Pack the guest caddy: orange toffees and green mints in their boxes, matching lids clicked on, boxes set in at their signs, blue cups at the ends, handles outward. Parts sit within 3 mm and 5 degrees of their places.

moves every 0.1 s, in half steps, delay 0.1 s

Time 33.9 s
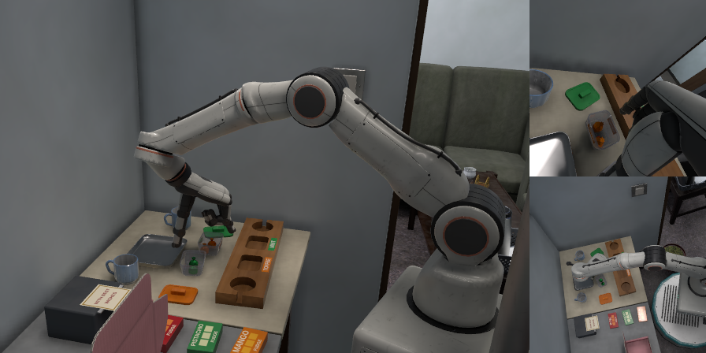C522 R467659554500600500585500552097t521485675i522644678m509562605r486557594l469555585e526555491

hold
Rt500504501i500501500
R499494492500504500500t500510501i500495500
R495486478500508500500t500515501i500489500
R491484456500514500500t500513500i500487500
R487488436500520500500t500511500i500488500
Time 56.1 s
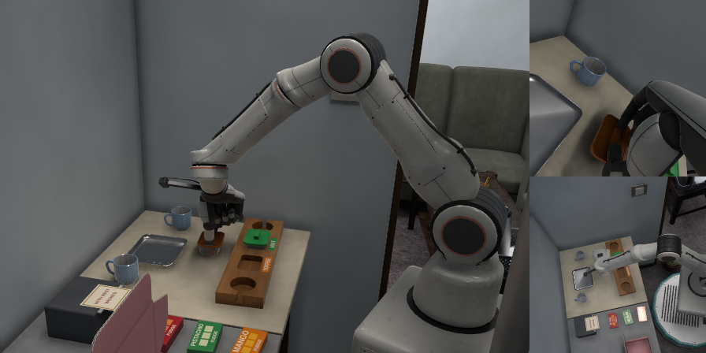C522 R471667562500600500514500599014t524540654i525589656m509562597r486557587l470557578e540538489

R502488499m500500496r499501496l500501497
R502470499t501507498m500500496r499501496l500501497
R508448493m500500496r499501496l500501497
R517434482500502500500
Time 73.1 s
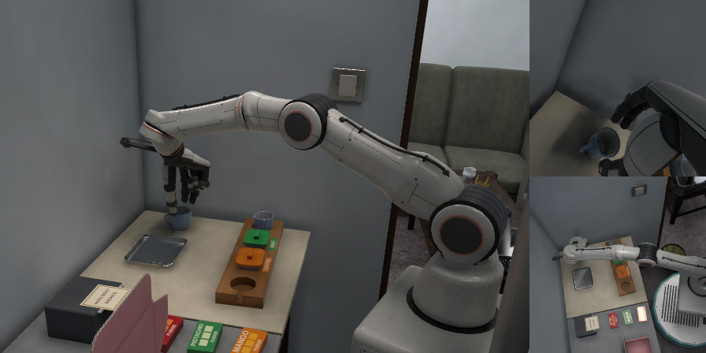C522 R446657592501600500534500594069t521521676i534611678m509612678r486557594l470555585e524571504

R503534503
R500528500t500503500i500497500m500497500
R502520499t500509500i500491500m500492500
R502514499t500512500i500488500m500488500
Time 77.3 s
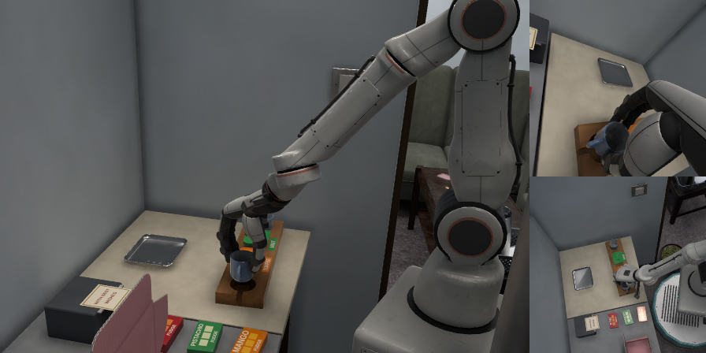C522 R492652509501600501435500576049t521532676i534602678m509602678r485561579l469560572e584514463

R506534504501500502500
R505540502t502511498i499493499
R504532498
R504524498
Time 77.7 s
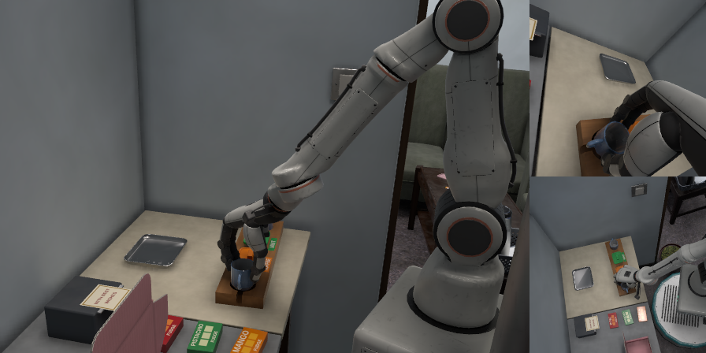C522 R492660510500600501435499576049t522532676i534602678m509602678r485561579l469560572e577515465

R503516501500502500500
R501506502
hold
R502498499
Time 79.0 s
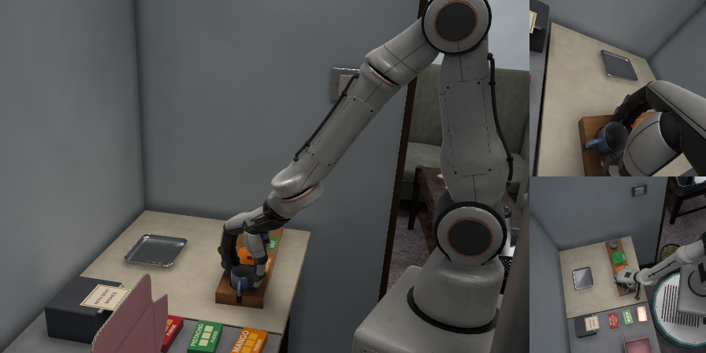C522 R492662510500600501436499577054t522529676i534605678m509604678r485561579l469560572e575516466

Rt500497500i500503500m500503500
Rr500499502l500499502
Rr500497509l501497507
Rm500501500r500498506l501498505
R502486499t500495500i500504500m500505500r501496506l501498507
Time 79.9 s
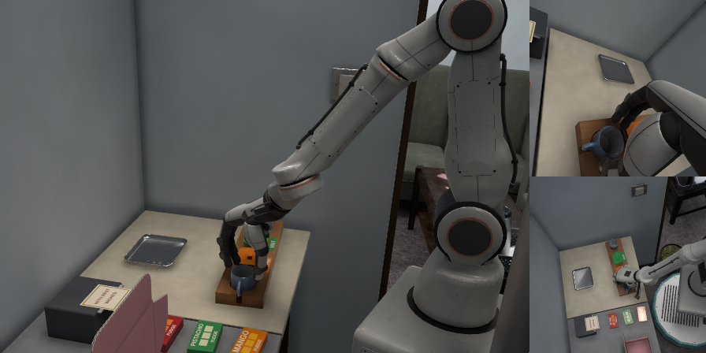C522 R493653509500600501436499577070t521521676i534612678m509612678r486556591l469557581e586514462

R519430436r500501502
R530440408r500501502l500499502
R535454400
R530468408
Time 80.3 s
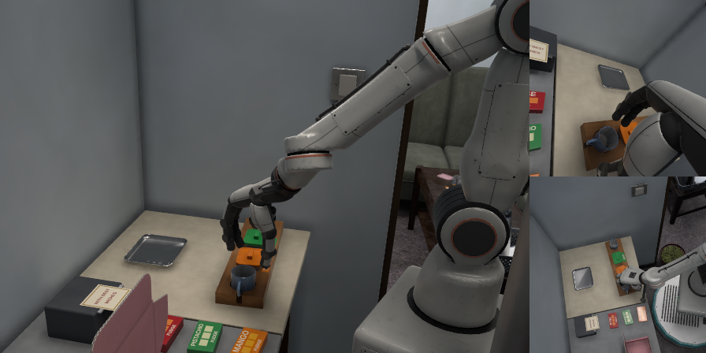C522 R497638494499600502436498577080t521516676i534617678m509617678r486557593l469556584e607515457

R519478430l501500500
R511488459496498495500
R506496483
hold
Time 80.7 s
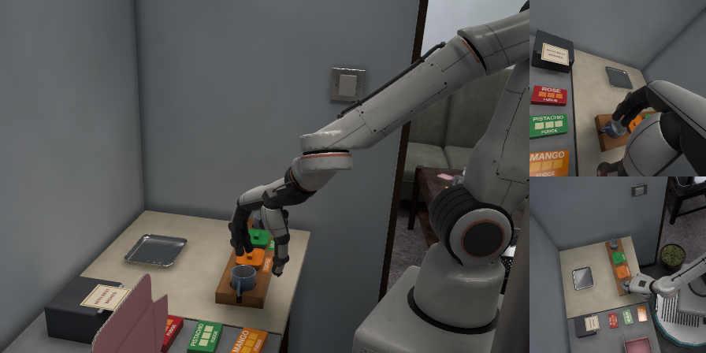C522 R501634481500600501436499577080t522516676i534617678m509617678r486557594l470556584e613516459

hold
hold
hold
hold
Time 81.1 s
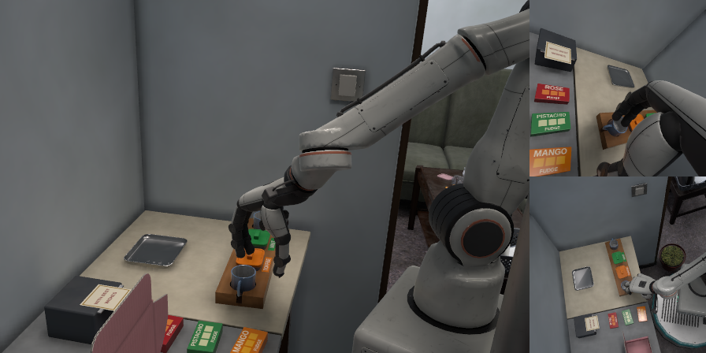C522 R501634481501600500435500576080t522516676i534617678m509617678r486557594l470556584e613516459

hold
hold
hold
hold
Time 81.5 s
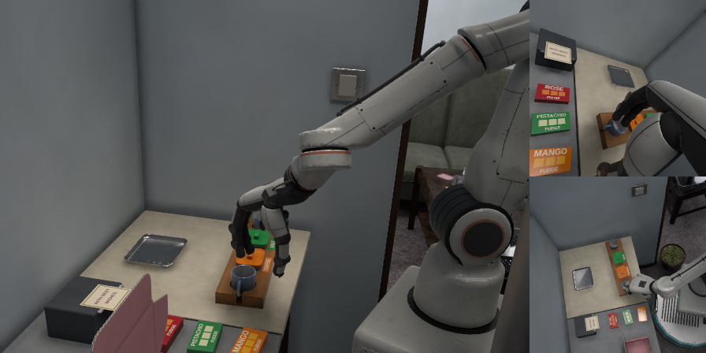C522 R501634481501600500435500576080t522516676i534617678m509617678r486557594l470556584e613516459

hold
hold
hold
hold
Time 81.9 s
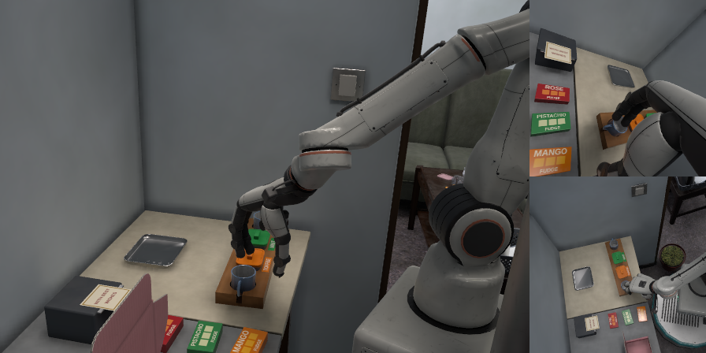C522 R501634481501600500435500576080t522516676i534617678m509617678r486557594l470556584e613516459

done
